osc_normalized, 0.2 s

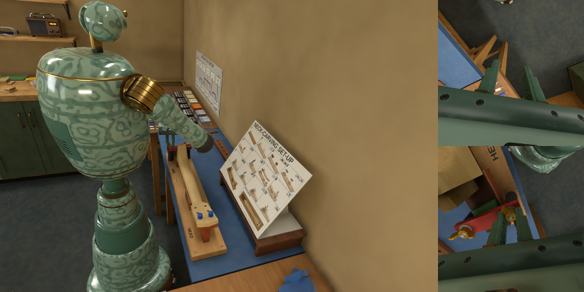R 303 -68 986, 0 -1 -100, -69 72 -1, 16. L 299 307 1077, 0 0 -100, -21 98 0, 37. Base. Camera -469 -875 1656, 72 47 -51, 58 -81 8

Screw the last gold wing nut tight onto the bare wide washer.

[0.003, 0.000, 0.000, 0.003, 0.001, -0.004, 0.38, 0.000, 0.000, 0.000, 0.000, 0.000, 0.000, 0.32, 0.000, 0.000, 0.000]
